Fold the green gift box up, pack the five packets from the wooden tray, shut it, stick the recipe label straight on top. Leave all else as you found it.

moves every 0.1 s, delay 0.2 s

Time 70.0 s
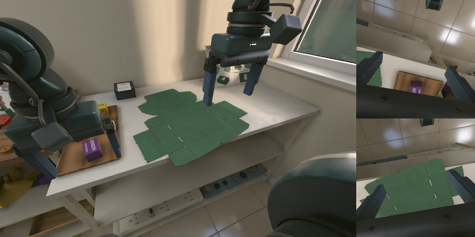C536 R527539325500600500410500457110e596492297 L450562297500600500410500457110e387519260 E475537

hold
R500497500 L500497500
R500490500e500491500 L500490500e500491500
R500482500e500482500 L500482500e500482500
R500477500e500477500 L500477500e500477500
R500478500e500478500 L500478500e500478500
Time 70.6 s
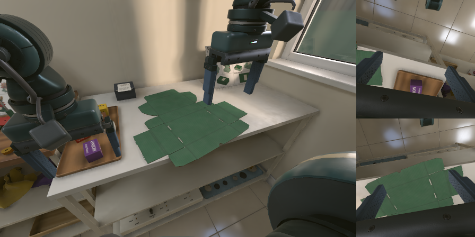C536 R527538325500600500410500457110e596491297 L450562297500600500410500457110e387519260 E475537

R500482500e501480501 L500482500e500480500
R500491500e501488501 L500490500
R500498500
hold
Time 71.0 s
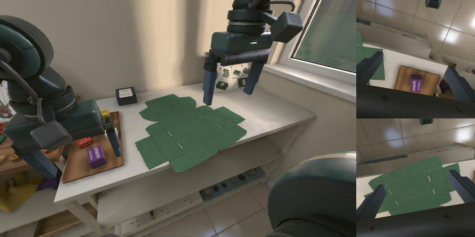C536 R527539325500600500410500457110e596493297 L450562297500600500410500457110e387520260 E475537

hold
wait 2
R500500501500501500500
R502499503500503502500
R504498506500507504500
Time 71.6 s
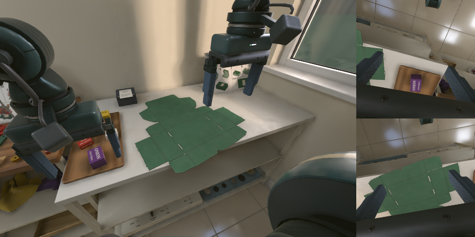C536 R527539325500600500410500457110e596492297 L450562297500600500410500457110e386519260 E475537

R507497510500511506500
R509497515500515507500e512510495
R512497519499519510500e515513494
R515497522498523512500e518518494 L500500500
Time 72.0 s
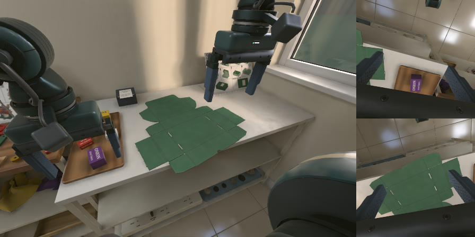C536 R528538328495600500406495466110e599494296 L450562297500600500410500457110e386519260 E475537

R518499525497527514500e521524494
R520502528496530516500e521528495
R522505531494532517500e521533496
R524509532491533518500e519537498
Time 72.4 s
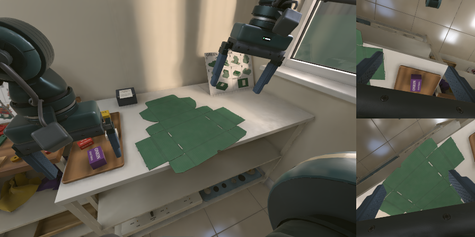C536 R534537337478598502402478499110e606502294 L450562297500600500410500457110e386519260 E475537

R523515534488534520500e517542500
R520521535485534521500e513545504
R514528536482533521500
R507535536479532520500
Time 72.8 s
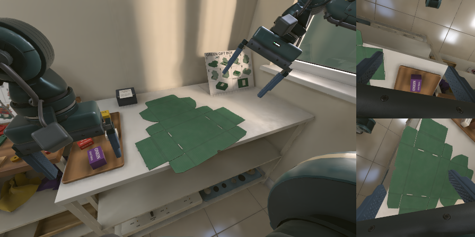C536 R545542353450587507428455553110e616523294 L450562297500600500410500457110e386519260 E475537

R498541535476530519500e496549516
R488545534473528518500e490551521
R476548532471525516500e482547526
R463547530471522513500e475542529
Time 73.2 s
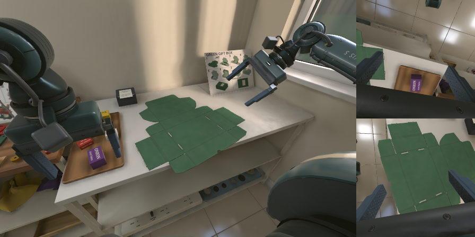C536 R546557368430571508475465590110e615544300 L450562297500600500410500457110e386519260 E475537

R452547526471519509500e469536531
R444545522472516505500e464528532
R439540518473514501500e460520533
R436536515476513497500e457513532
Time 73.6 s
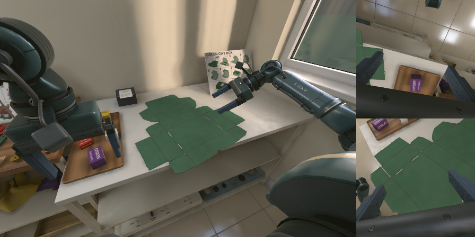C536 R529577380420560502508507599110e601560314 L450562297500600500410500457110e386519260 E475537

R437531512480512493500e455506531
R441526510484511490500e455498528
R445521510488511488500e455492526
R451515511492511486500e456486523
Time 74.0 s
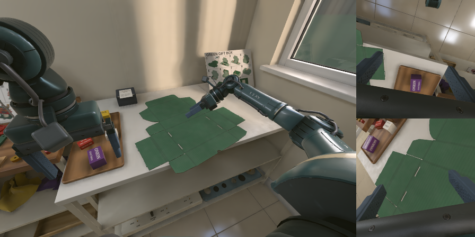C536 R506590385422563496524536590110e587564324 L450562297500600500410500457110e387519260 E475537

R457509511495511485500e457482520
R464503512499511485500e460479516
R469498513502511486500e464476512
R474494515504511487500e467476508
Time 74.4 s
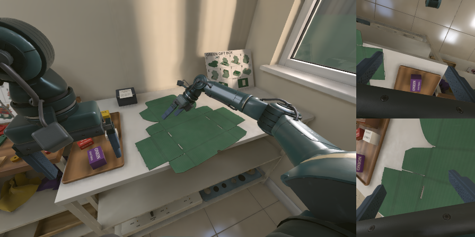C536 R482597390437578498548541578110e563556335 L450562297500600500410500457110e387519260 E475537

R479491515505510489500e469478506
R483488515506510490500e473479503
R487487514507509492500e478481502
R490487513507508494500e481483501 Le500501500
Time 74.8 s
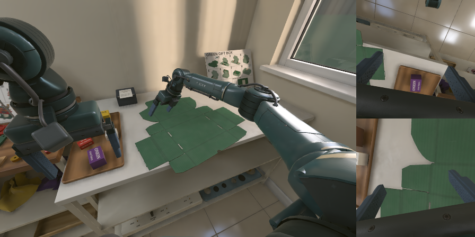C536 R472596395452587509564528572110e552549338 L450562297500600500410500457110e387519260 E475537

R492487511506506495500e484485501
R494489508505505496500e487488500
R497493505503503498500
R499497503
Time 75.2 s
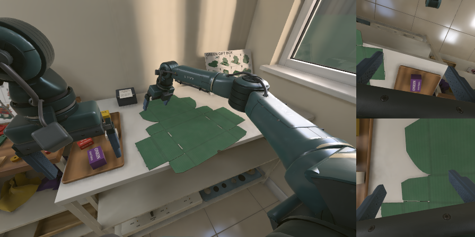C536 R467589401463590524575513565110e542540338 L450562297500600500410500457110e387519260 E475537

hold
R499499500500500500500
hold
R500500500
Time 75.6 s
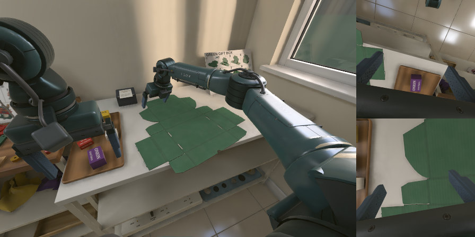C536 R466588402465590526576512564110e541539338 L450562297500600500410500457110e386519260 E475537

L496502503500494500490
L487505509499480499500
L479509514498468498500
L476511517498463498500
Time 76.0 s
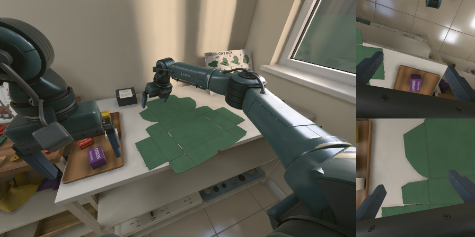C536 R466588402465590526576511564110e541539338 L449563298500600500413500451101e385520259 E475537

L475510518498463499500
L476510517498463499500e494501492
L476510517498463498500
L476509517498463498500
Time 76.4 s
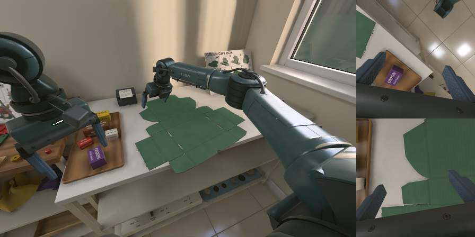C536 R466588402465590526576511564110e541539338 L440567304503600498445500417100e383522256 E475537

L476510518499463498500
L476510518499463498500
L476510517499463498500
L476510518499463498500
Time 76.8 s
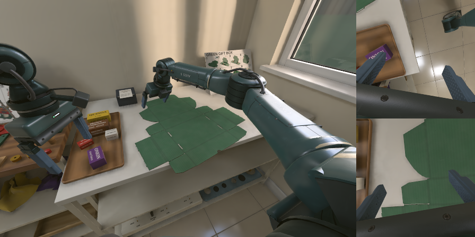C536 R466588402465590526576511564110e541539338 L429571312508600498497498400100e381524253 E475537

L476510518500463498500
L476510519500463498500e498501497
L475511518500463498500
L475510519501463498500
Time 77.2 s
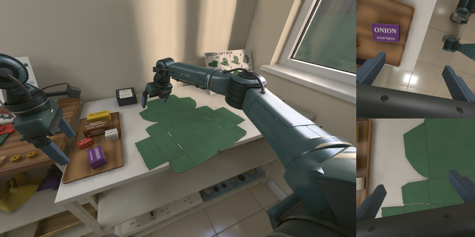C536 R466588402465590526576511564110e541539338 L418576320512599502556495417100e379526252 E475537

L475510519501462498500
L475510519501462498500
L475510518502463498500
L475510518502463499500
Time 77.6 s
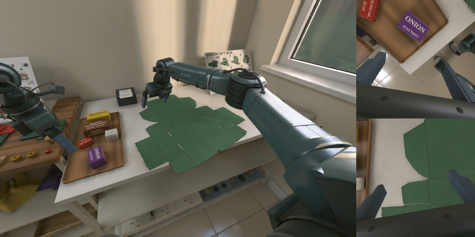C536 R466588402465590526576511564110e541539338 L408580327512599509588493453100e378528251 E475537

L475510518502463498500
L475510519502463498500
L474510519502463498500
L474510519502463499500e506501509
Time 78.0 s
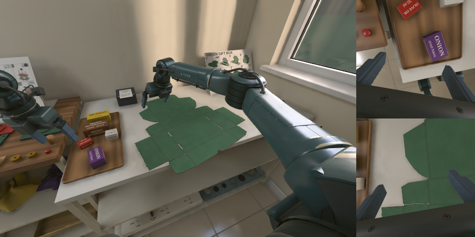C536 R466588402465590526576511564110e541539338 L397584335508598516599491506100e379530252 E475537

L478509515501468499500e506501508
L488504508501483499500e504498506
L496501502501495500500e501498502
L500499500e499501499
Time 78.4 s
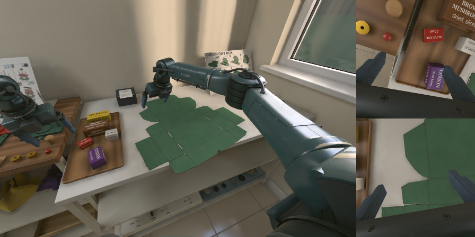C536 R466588402465590526576511564110e541539338 L386589342500598521581488557100e381531257 E475537

Le499501499
hold
hold
B500497500
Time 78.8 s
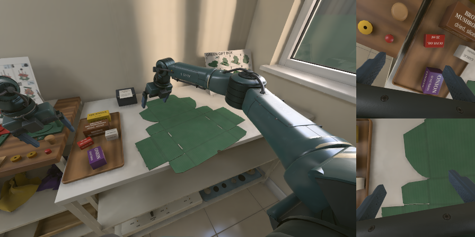C536 R466588402465590526576511564110e541539338 L385589343499598522581488558100e381531256 E475537

B500493499
B500489499
B499485498
B499481498
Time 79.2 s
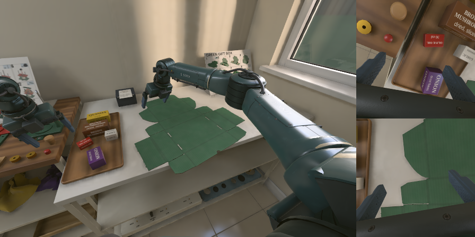C536 R466588402465590526576511564110e542539339 L385589343499598522581488558100e382531257 E475537

B499477497
B500474497
B500471497
B499468497
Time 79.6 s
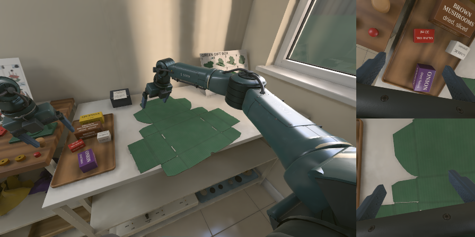C536 R466588402465590526576511564110e541539338 L385589343499598522581488558100e381531256 E475537

B499466496
B499465496
B499463496
B499462496
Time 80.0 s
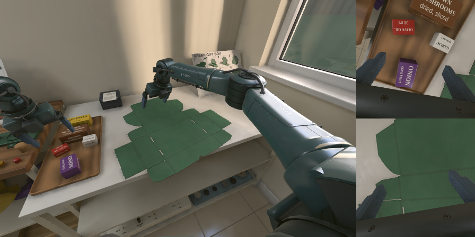C536 R466588402465590526576511564110e541539338 L385589343499598522581488558100e381531256 E475537

B499461495
B499461495
B499461496
B499462496
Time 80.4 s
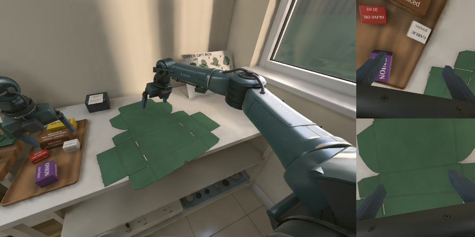C536 R466588402465590526576511564110e541539338 L385589343499598522581488558100e381531256 E475537

B499464496
B499465496
B499467496
B499469497
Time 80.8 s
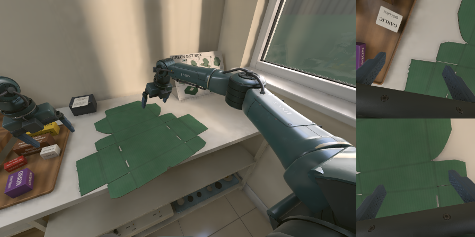C536 R466588402465590526576512564110e541539338 L385589343499598522581488558100e381531256 E475537

B499472497
B499475497
B499479497
B500483498
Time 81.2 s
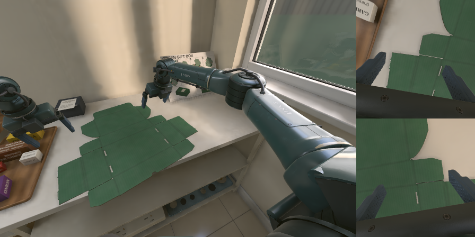C536 R466588402465590526576512564110e543539339 L385589343499598522581488558100e382531257 E475537

B500486499
B500490499
B500494499
hold
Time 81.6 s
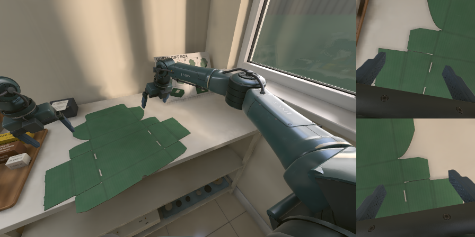C536 R466588402465590526576512564110e541539338 L385589343499598522581488558100e381531256 E475537

hold
hold
hold
hold
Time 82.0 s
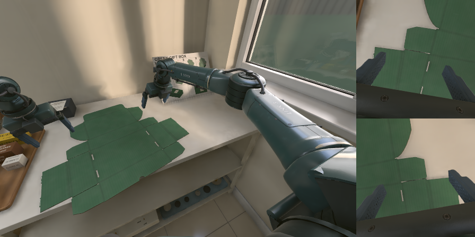C536 R466588402465590526576512564110e541539338 L385589343499598522581488558100e381531256 E475537

E512501
E538503
E568506
E587507
E584507
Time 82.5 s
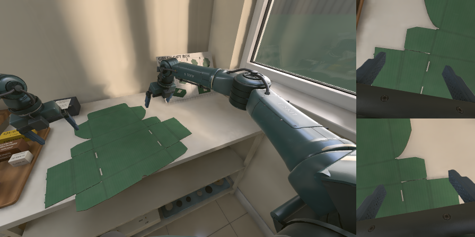C537 R480588405467590529581511557110e550539335 L395589351501598522585488551100e383531266 E480537

E560505
hold
hold
hold
